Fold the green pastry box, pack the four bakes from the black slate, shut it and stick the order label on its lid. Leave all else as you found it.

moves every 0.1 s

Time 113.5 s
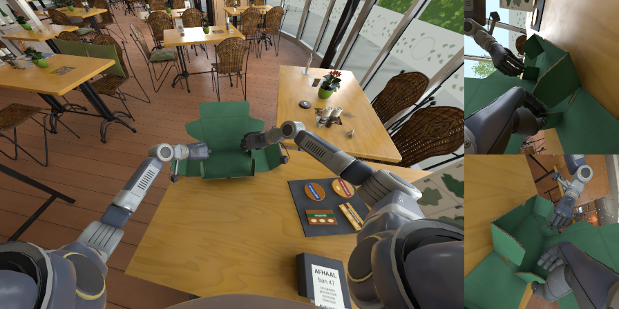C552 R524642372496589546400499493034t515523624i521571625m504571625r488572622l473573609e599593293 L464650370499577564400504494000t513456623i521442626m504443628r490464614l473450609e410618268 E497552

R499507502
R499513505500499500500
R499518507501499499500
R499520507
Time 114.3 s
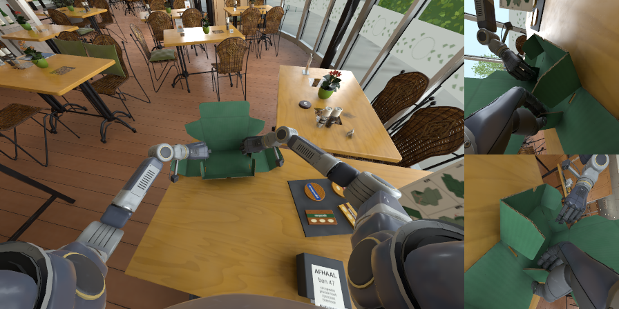C552 R523654377497588547400500492034t515523624i521571625m504571625r488572622l473573609e593598295 L464650370499577564400504495000t513456624i521442626m504443628r490464614l473450609e410618268 E497552

hold
Rt500504500i500495500m500496500r500496500l500496500
Rm500495500r500495500l500495500
Rt500504500i500494500m500495500r500495500l500495500
Rt500504500i500494500m500495500r500495500l500495500
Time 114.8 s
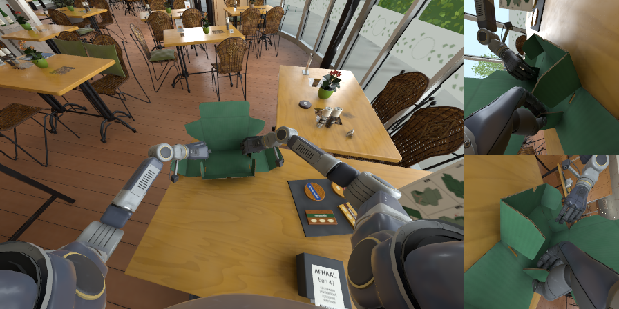C552 R523654377497588547400500492025t515526624i521566626m504567625r488567622l472569609e593598295 L464650370499577564400504494000t513456623i521442626m504443628r490464614l473450609e410618268 E497552

Ri500494500m500495500r500495500l500495500
Rt500504500i500494500m500495500r500495500l500495500
Rt500504500i500494500m500495500r500495500l500495500
Rt500504500i500494500m500495500r500495500l500495500
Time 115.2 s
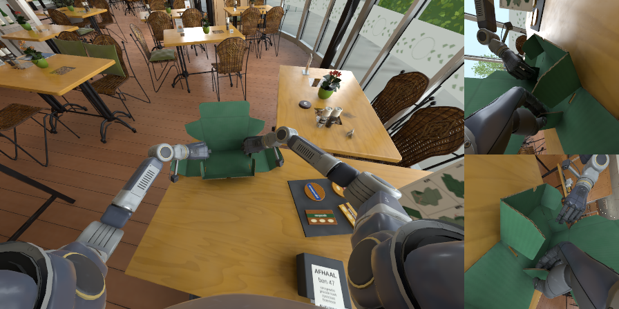C552 R523654377497588547400500492014t515531624i521559626m504560626r488561622l472563609e593598295 L464650370499577564400504494000t513456623i521442626m504443628r490464614l473450609e410618268 E497552

Rt500504500i500494500m500495500r500495500l500494500
Rt500504500i500494500m500494500r500495500l500494500
Rt499504500m500494499r500494500l500494500
Rt499504500i500497499m500495500r500495500
